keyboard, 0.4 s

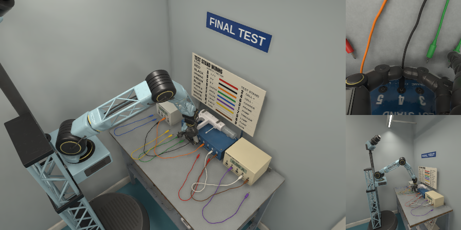R 72 1293 1072, 1 100 2, -64 0 77, 0, tips 0 -13 158, 30 94 176, 0 8 161, -30 95 176. Camera 1326, -3 69 72, 100 4 0

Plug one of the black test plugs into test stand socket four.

> d1 r2
